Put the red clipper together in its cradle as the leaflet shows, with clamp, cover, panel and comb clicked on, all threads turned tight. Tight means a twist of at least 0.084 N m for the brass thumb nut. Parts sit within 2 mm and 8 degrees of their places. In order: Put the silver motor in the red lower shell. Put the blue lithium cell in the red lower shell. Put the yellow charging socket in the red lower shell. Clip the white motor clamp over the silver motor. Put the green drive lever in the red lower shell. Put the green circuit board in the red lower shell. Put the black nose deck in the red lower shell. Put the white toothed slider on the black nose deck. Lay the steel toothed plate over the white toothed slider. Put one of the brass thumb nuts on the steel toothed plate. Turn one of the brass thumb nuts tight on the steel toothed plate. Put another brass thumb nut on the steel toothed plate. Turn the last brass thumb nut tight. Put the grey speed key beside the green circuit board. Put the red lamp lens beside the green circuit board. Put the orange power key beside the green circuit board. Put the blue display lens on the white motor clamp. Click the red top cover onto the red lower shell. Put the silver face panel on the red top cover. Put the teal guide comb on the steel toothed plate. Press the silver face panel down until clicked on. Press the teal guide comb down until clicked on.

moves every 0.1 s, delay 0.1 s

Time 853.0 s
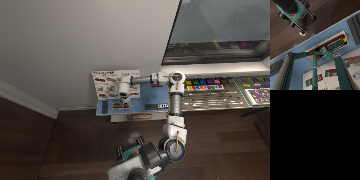C559 R476738351501600501461499592007t500490699i509505700m492504699e560640352 E478560

R499500499500566500500
R499499500500566500500e501496499
R499500500500566500500
R499500500500566500500
R500501499500566500500
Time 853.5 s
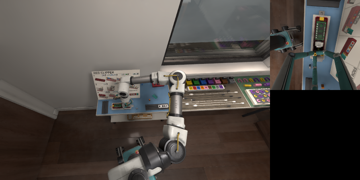C559 R477736350501600500546499589007t500491699i509505700m491505699e560637351 E478560

R500500500500566499500e502495499
R500500500500566499500
R500500500500566499500
R500500500501566500500
R501500500501566500500e502496499
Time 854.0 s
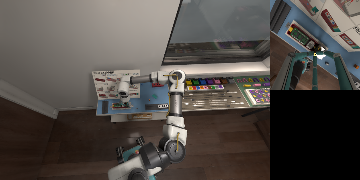C559 R476737351501600498600499501007t500491699i509505700m491505699e560636351 E478560

R501500499500566500500
R501500499500566500500
R501500499500567499500e502494499
R501500499500566499500
R500500499500566499500
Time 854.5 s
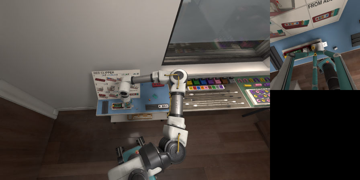C559 R477736350499600499556499417007t500491699i509505700m491505699e561633350 E478560

R500500498500566500500
R500500498500566500500e499491498
R500500498500566500500
R500500498500566500500
R500500498500566500500
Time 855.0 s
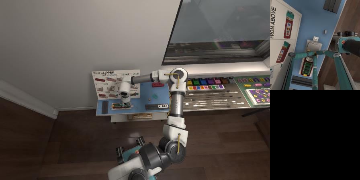C559 R477736351498600500472499404007t500491699i510505700m492505699e560630349 E478560

R500500498500566500500e497491498
R500500498500566500500
R499500498500563500500
R499499498500544500500
R499500498500523500500
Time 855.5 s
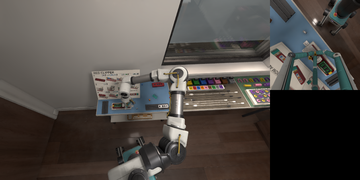C559 R477736350499600501403499477007t500491699i510505700m492505699e558625348 E478560

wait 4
Rt500505498i492496497m507497497
Rt500501500i500500501m500500501
Rt500499500i501500500m499500500
Rt500499500i501501500m498501500
R500499498500500500500t500498499i501501499
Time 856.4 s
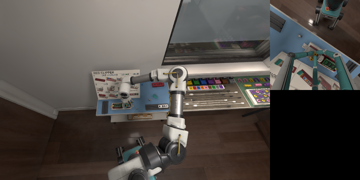C559 R477736350499600502401499489011t500489699i512506700m491505700e558625348 E478560

Rt500498500i502501500m498501500
Rm499501500
Rm499501500
R499498499500488500500i500501500m499501500
R499496499500467500500t500499500
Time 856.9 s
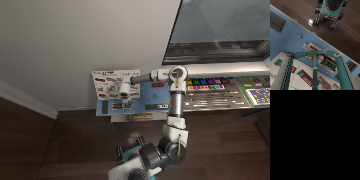C559 R477736350499600501401499486015t500487699i513507700m489507699e558625348 E478560

R499494499500449500500e508508501
R500494499500439500500e508508501
R500495499500435500500e507509501
R500497499500434500500e506508501
R499499499500434500500
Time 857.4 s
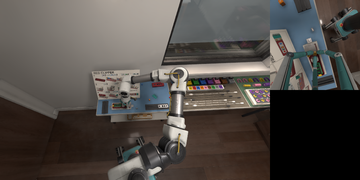C559 R477735350498600499445499416016t500486699i513507700m488507699e560629349 E478560

R499499500501434500500
R499499499501434500500
R499499499500434500500m499500500
R500499498500434500500e502509501
R499499498500434500500
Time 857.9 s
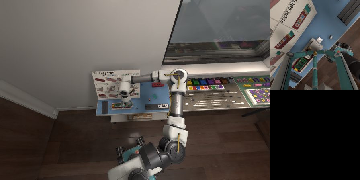C559 R477735350499600498539499408017t500486699i513507700m488507699e561633350 E478560

R499499498500434500500
R499499499500434500500e501505501
R499499499500434500500
R500499499500434500500
R499498498500434501500
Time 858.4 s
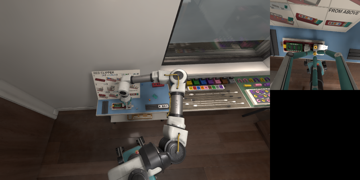C559 R477734350501600498598499481017t500486699i513507700m487507699e561634350 E478560

R499499499500434501500e504504500
R500499498500434500500
R499499499501434500500
R499500498500434500500
R500499499500434500500
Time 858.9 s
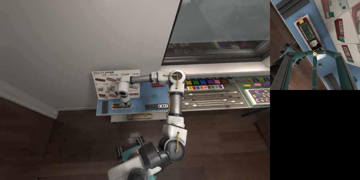C559 R476736351502600500577499564017t500486699i513507700m487507699e560637351 E478560

R500499499500434500500e504503500
R500498498500434500500
R499499498500434500500
R499498499500434500500
R500499499500434500500e505505500
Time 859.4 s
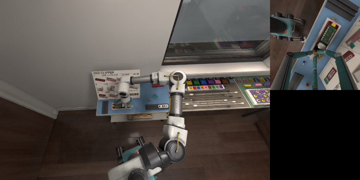C559 R477735350501600501480499598017t500486699i513507700m487507699e562638351 E478560

R500500498500434500500
R500501499500435500500e506503499
R500503499500435500500
R499503498500446500500t500504500i495497499m504498500
R499504498500466500500
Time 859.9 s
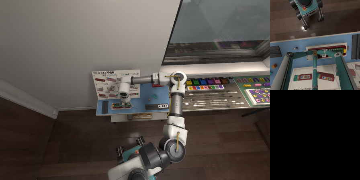C559 R477737351500600501409499541015t500486699i512507700m488507699e562641352 E478560

Rt500504500m504498500
R500500499t500501500i499500500m501501500
Rt500505498i494497497m505499498
Rt500508497i488493495m511496496
Rt500510496i486491494m514494495
Rt500508497i489493496m511494496
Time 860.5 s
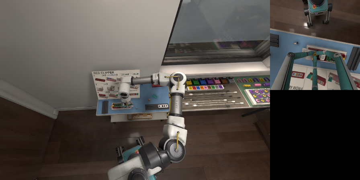C559 R477737351499600501404499529008t500490699i509506699m491505699e563642351 E478560

hold
R499500499
Rt500506498i491494497m508495497
hold
Ri490493496m510495496
R500500499t500508497i489492495m511494496
Rt500510497i487492495m513493495
Rm512493495
R500500499500504500500
R500500499500522500500t500509497
R499500499500542500500e500497500
R499500499500557499500
R499500499500564499500
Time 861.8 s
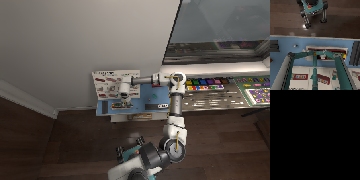C559 R476737351499600501412499548008t500490699i509505699m492505698e563641351 E478560

R499500499500566500500
R500500499501567500500e498498500
R500500499501567500500m511491496
R499500499500567500500
R499500499500567500500e499498500
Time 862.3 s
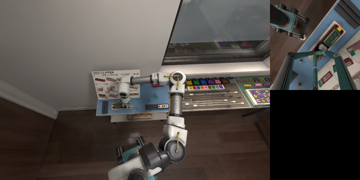C559 R477736350501600501499499600008t500490699i509505699m492505699e561639351 E478560

R500500499500567500500
R499500499500567500500
R499500499500566500500e502497499
R500500499500566500500
R500500499500567500500
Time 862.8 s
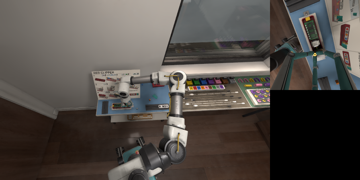C559 R477736350501600499582499557008t500490699i509505699m491505699e561637350 E478560

R500500499500567499500e502496499
R500500499500566500500
R499500499500566500500
R500500499500566500500e501496499
R500500499500566499500m511491495
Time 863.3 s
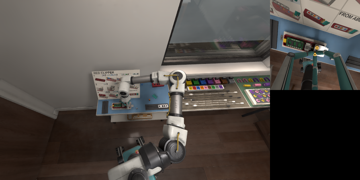C559 R477737351500600498593499463008t500490699i509505699m491505699e561636351 E478560

R500500499500566499500
R500500499500566500500
R500500499500566500500
R500500499500566500500
R500500499500566499500
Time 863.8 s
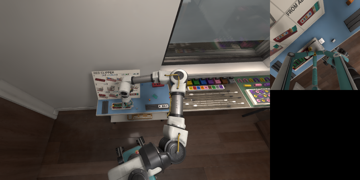C559 R477736350499600498530499405008t500490699i509505699m491504699e561634350 E478560

R500500499500566499500e497489498
R500500499500566499500
R500500499500566500500
R500500499500566500500
R500500499500566500500e497491498
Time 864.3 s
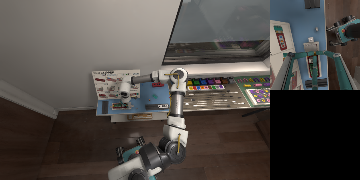C559 R477736350498600500438499422008t500490699i509505699m491504699e561630349 E478560

R500500498500562499500
R500500498500544499500
R500500499500524500500
hold
R500500499500502500500
